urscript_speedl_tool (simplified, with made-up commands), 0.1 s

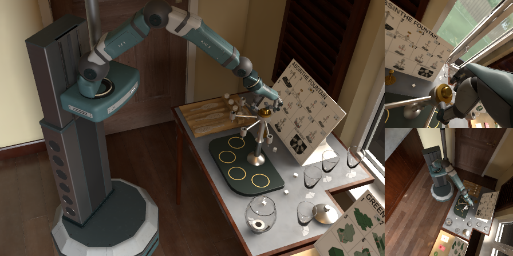R 328 1121 1340, 1 100 -1, 100 -1 -9, 37, tips 15 11 113, 15 83 114, 6 44 75. Base. Camera 1415, 2 67 74, 100 -4 0

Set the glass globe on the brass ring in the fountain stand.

speedl(in_tool([0.000, -0.001, -0.042, 0.00, 0.00, 0.00]), a=5)
rq_move(157)
set_thumb([0.000, 0.000, 0.000])
set_index([0.000, 0.000, 0.000])
set_middle([0.000, 0.000, 0.000])
set_base([0.000, 0.000, 0.00])
